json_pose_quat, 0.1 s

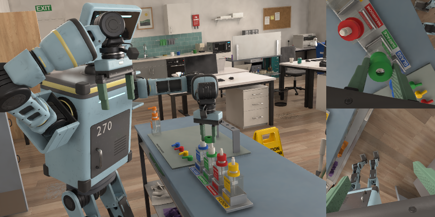R 361 -269 1335, 0 0 -100, 0 -100 0, 110. L 455 175 1061, -1 1 -100, -100 5 1, 37. Base. Camera 886 -921 1515, -49 84 -25, 87 48 -9
{"right": {"position": [0.361, -0.269, 1.335], "rotation": [0.000, -1.000, 0.001, -0.001], "gripper": 0.110}, "left": {"position": [0.455, 0.175, 1.061], "rotation": [0.001, 0.689, -0.725, -0.006], "gripper": 0.037}, "base": [0.000, 0.000, 0.000]}

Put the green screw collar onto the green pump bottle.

{"left": {"rotation": [0.001, 0.691, -0.723, -0.006], "gripper": 0.000}}
